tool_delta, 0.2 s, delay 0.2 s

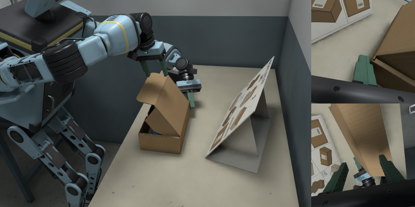R -33 490 936, 22 97 7, -91 18 38, 66. L 114 711 1018, 10 56 -82, -99 -2 -13, 0. Base. Camera 771, -4 56 83, 100 8 0

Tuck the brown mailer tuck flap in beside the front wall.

R483505524501513483506 L500500500 B500500500
